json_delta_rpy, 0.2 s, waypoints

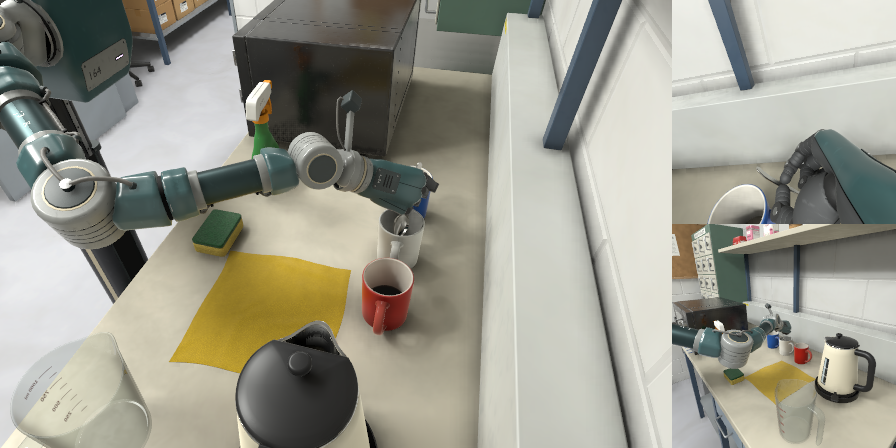R 747 -48 128, 23 71 -67, 97 -24 7, 0, tips 18 36 106, 19 53 108, 6 45 64, -10 42 57, -22 41 52. Camera 779 -685 621, -20 70 -69, 96 27 -1

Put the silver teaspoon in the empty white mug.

{"arm": {"position": {"x": -0.9, "y": -5.0, "z": -17.7}, "rotation": {"roll": -0.1, "pitch": 0.0, "yaw": -0.1}, "thumb": {"thumb_x": 0.8, "thumb_y": 3.4, "thumb_z": -1.2}, "index": {"index_x": 0.7, "index_y": -4.1, "index_z": -2.5}, "middle": {"middle_x": 0.0, "middle_y": 0.0, "middle_z": -0.1}, "ring": {"ring_x": -0.2, "ring_y": 0.2, "ring_z": -0.3}, "little": {"little_x": 0.4, "little_y": 0.0, "little_z": 0.0}}}
